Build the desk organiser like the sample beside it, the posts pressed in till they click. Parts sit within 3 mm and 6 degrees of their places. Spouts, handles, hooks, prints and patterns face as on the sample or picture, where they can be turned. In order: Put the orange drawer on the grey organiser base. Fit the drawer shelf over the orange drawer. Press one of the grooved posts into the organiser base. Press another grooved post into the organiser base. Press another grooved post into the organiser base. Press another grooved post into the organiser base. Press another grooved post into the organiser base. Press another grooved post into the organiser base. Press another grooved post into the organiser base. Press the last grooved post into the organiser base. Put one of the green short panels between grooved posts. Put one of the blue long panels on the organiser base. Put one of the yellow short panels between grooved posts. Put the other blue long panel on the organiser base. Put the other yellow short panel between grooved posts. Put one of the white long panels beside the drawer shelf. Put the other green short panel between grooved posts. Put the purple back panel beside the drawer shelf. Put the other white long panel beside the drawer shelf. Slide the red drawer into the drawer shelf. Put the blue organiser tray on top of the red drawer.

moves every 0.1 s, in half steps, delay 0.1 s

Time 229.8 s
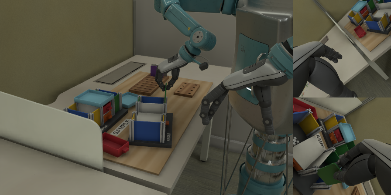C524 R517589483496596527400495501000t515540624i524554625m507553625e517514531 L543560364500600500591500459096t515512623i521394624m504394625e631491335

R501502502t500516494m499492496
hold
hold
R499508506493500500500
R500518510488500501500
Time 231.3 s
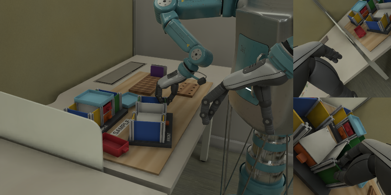C524 R518606485494598518400494501000t515540624i524554625m507553625e518525534 L543560364500600500591500459096t515512623i521394624m504394625e631492335

hold
Rt500508497i500497499m499496498
Rt500499500i500499500m500499500
Ri500501500m500501500
Rt500499500i500502500m500502500
Rt500499500i500503500m500503500
Rt500498500i500503500m500503500
Rt500495500i500505500m500506500
R500500500i500503500
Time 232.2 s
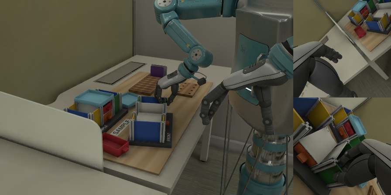C524 R518606485495598518400494501006t515537624i524558625m506557626e518526534 L543560364500600500591500459096t515512623i521394624m504394625e631492335

hold
hold
R500490500
R500470500
R491452511500498500500
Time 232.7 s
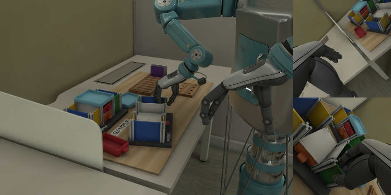C524 R518605485495598518400494501013t515533624i524561625m506561626e518525534 L543560364500600500591500459096t515512623i521394624m504394625e631492335

R476446528500492500500e510444551
R460454551500486500500e524440585
R446468573500478500500e549466626
R441480588499474498500e577498653
R443486597500474500500e598514651
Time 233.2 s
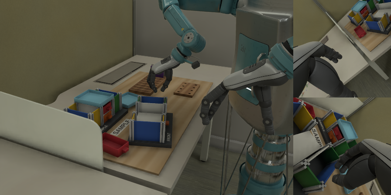C524 R510594495493598517401494492013t515533624i524561625m506561626e523514552 L543560364500600500591500459096t515512623i521394624m504394625e631492335

R445490600500472500500e613518634
R451492603500470500500e618514611
R458496606500470500500e617508590
R465496608501470502500e613510571
R471498611500470500500
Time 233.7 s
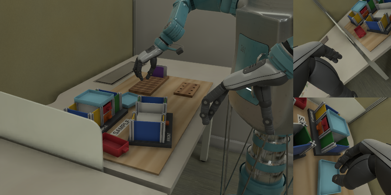C524 R496591521490598515406495466013t515533624i524561625m506561626e551517585 L543560364500600500591500459096t515512623i521394624m504394625e631492335

R481498612500468500500
R490500610500468500500
R499500605500470500500
R505500600501472502500
R511502599501472502500
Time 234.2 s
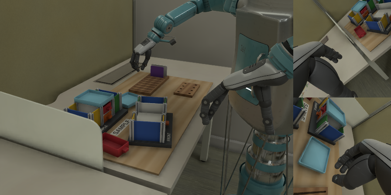C524 R492591550486598511418495442013t515533624i524561625m506561626e575520595 L543560364500600500591500459096t515512623i521394624m504394625e631492335

R520504600500470500500
R528504602502470499500
R534506603500468500500
R542508602500468500500
R547510598500470500500
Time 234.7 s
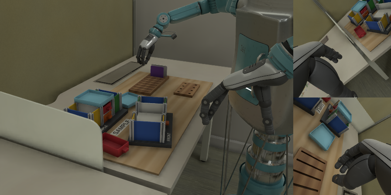C524 R498592577484598507436495424013t515533624i524561625m506561626e586522596 L543560364500600500591500459096t515512623i521394624m504394625e631492335

R552514595500472500500
R555520591500474500500
R551524579502478499500
R542528561502482499500
R526528538502488499500
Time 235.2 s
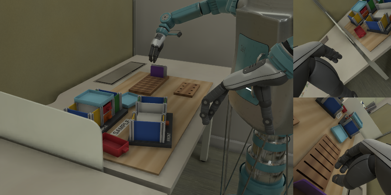C524 R512597603482598502457494410013t515533624i524561625m506561626e585522596 L543560364500600500591500459096t515512623i521394624m504394625e631492335

R515526522
R506516508
R501506502
hold
hold
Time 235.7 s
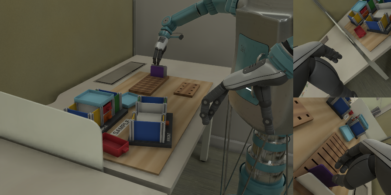C524 R515601607482598502461495408013t515533624i524561625m506561626e582522596 L543560364500600500591500459096t515512623i521394624m504394625e631492335

R500510500501498502500
R500518500
R500526500
R497528499
R500526500
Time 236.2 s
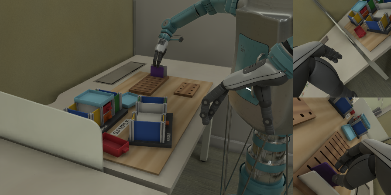C524 R515605607482598502461495408013t515533624i524561625m506561626e579522595 L543560364500600500591500459096t515512623i521394624m504394625e631492335

R499520498
R500510500
R500504500
hold
hold
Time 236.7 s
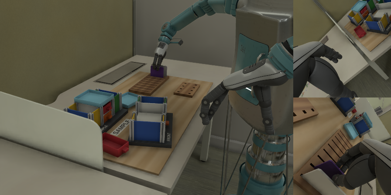C524 R515609607482598502461495408013t515533624i524561625m506561626e576523595 L543560364500600500591500459096t515512623i521394624m504394625e631492335

Rt500503500i500497500m500496500
Rt500505500i500495500m500494500
Ri500494500
Rt500504500i500494500m500494499
Rt500504500i500494500m500494500
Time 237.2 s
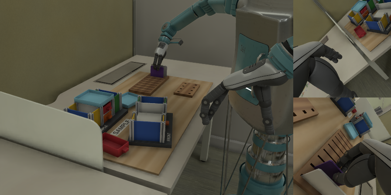C524 R515609607482598502461495408003t515537624i524556626m506556626e576523595 L543560364500600500591500459096t515512623i521394624m504394625e631492335

Rt500501500i500496500m500498500
Rt501506497i499497498m500498498
Rt502513495i498495497m499496496
Rt502518493i498493496m499493496
Rt502516494
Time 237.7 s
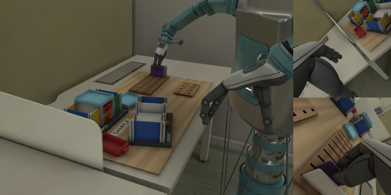C524 R515609607482598502461495408000t515539624i524553625m506553625e576523595 L543560364500600500591500459096t515512623i521394624m504394625e631492335

hold
hold
R500480500
R501458497500502500500
R500438490500504500500
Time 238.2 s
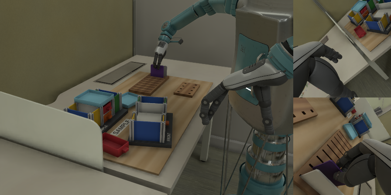C524 R515605606482598502461495408000t515539624i524553625m506553625e580522595 L543560364500600500591500459096t515512623i521394624m504394625e631492335

R498426479500506500500
R492422460500510500500
R487424439500516500500
R485434421500522500500
R484448409498524501500
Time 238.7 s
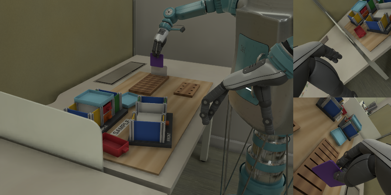C524 R513586594482598505450496413000t515539624i524553625m506553625e596521596 L543560364500600500591500459096t515512623i521394624m504394625e631492335

R481462401499526503500
R481470397499528503500
R483476396500528500500
R481482394500528500500
R480488393498528501500
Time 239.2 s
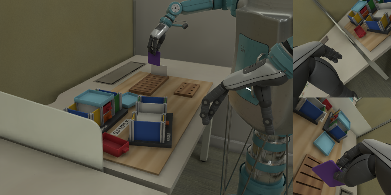C524 R508578571483598511433496426000t515539624i524553625m506553625e600518596 L543560364500600500591500459096t515512623i521394624m504394625e631492335

R480490393498528501500
R481494394498528501500
R480496395498528501500
R478498396500530500500
R477496395501530502500
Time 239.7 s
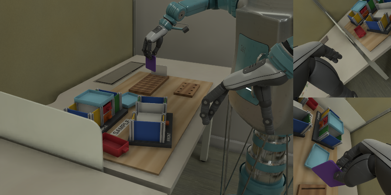C524 R503576540486598515415496447000t515539624i524553625m506553625e581518596 L543560364500600500591500459096t515512623i521394624m504394625e631492335

R477498395499530503500
R480500395499530503500e364512450
R480502395501530502500
R478500396501530502500
R480504395500528500500
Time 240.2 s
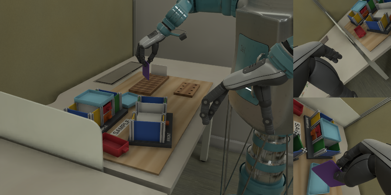C524 R497576512489597520404495472000t515539624i524553625m506553625e546522581 L543560364500600500591500459096t515512623i521394624m504394625e631492335

R480504393500528500500e386512382
R480506393503528501500e399504373
R481506394503528501500e417506368
R481510394501528502500e436514367
R481514397500526500500e455518369
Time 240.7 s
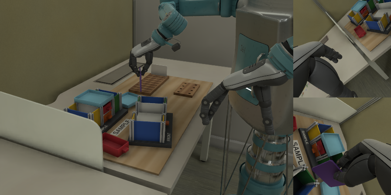C524 R493578488494597523400495495000t515539624i524553625m506553625e525525555 L543561364500600500591500459096t515512623i521394624m504394625e631492335

R484520412500522500500e472518388
R487522431501518502500
R493526461501510502500
R498526482500504500500
R499516496
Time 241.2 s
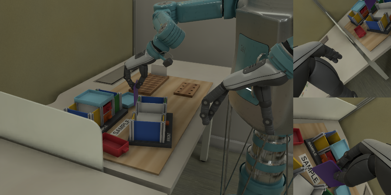C524 R490584470498597525401495511000t515539624i524553625m506553625e518529529 L543560364500600500591500459096t515512623i521394624m504394625e631492335

R499506498498500501500
hold
hold
hold
R503504498503498501500
R504506495506496501500
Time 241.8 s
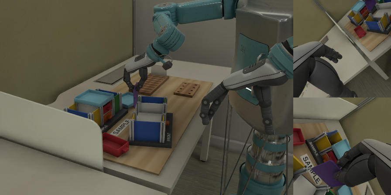C524 R489585469497597524401494511000t515539624i524553625m506553625e518531528 L543560364500600500591500459096t515512623i521394624m504394625e631492335

R504508495506496501500
hold
R500504500
R500504500
R500506500
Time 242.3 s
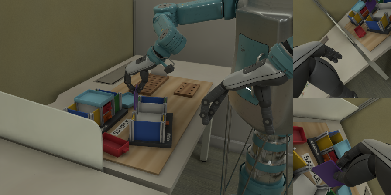C524 R490587469496596527401493509000t515539624i524553625m506553625e518531526 L543560364500600500591500459096t515512623i521394624m504394625e631492335

R500508500
R499506496
R500502493
R500502493
R501504497
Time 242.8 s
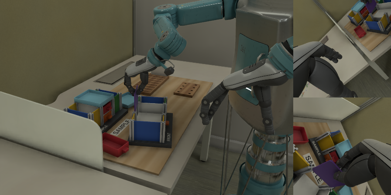C524 R490588468496596527401493509000t515539624i524553625m506553625e518532525 L543560364500600500591500459096t515512623i521394624m504394625e631492335

R500508500498498501500
R499510503496498501500
R501510504494500502500
hold
hold
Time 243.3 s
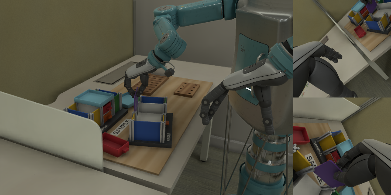C524 R490590468495597524401493509000t515539624i524553625m506553625e518534527 L543560364500600500591500459096t515512623i521394624m504394625e631492335

hold
R499508503496500498500
R502518506492500498500
R502526506493500500500
R501532504496500501500
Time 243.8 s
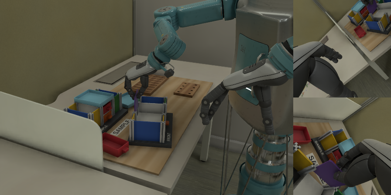C524 R490592469496598521401494509000t515539624i524553625m506553625e519535529 L543560364500600500591500459096t515512623i521394624m504394625e631492335

R498542501e504516502
R500546500498500501500t501515495i497492497e505518497
R502542499e504518495
R502536499
R499526498
